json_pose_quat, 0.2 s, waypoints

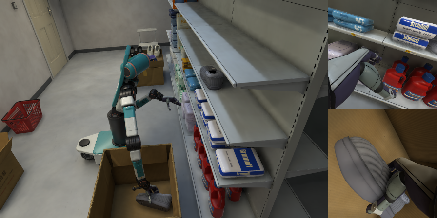R 269 -556 72, 30 -57 -76, 23 82 -53, 93, tips 17 -21 116, 21 95 122, 4 94 123, -12 93 119, -28 92 103. L 516 9 539, 44 -66 -60, -85 -51 -6, 93, tips 15 10 122, 21 -103 119, 4 -105 123, -13 -106 119, -28 -102 98. Camera 383 -1526 1559, 2 83 -56, 100 -6 -6
{"right": {"position": [0.269, -0.556, 0.072], "rotation": [0.178, 0.066, 0.937, -0.293], "gripper": 0.093, "thumb": [0.017, -0.021, 0.116], "index": [0.021, 0.095, 0.122], "middle": [0.004, 0.094, 0.123], "ring": [-0.012, 0.093, 0.119], "little": [-0.028, 0.092, 0.103]}, "left": {"position": [0.516, 0.009, 0.539], "rotation": [0.194, 0.772, -0.453, 0.402], "gripper": 0.093, "thumb": [0.015, 0.010, 0.122], "index": [0.021, -0.103, 0.119], "middle": [0.004, -0.105, 0.123], "ring": [-0.013, -0.106, 0.119], "little": [-0.028, -0.102, 0.098]}}

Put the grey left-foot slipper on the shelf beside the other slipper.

{"right": {"position": [0.274, -0.547, 0.089], "rotation": [0.164, 0.241, 0.923, -0.251], "gripper": 0.067, "thumb": [0.016, -0.002, 0.122], "index": [0.021, 0.079, 0.123], "middle": [0.004, 0.078, 0.122], "ring": [-0.012, 0.082, 0.120], "little": [-0.028, 0.082, 0.106]}, "left": {"position": [0.515, 0.009, 0.539], "rotation": [0.195, 0.772, -0.453, 0.401]}}
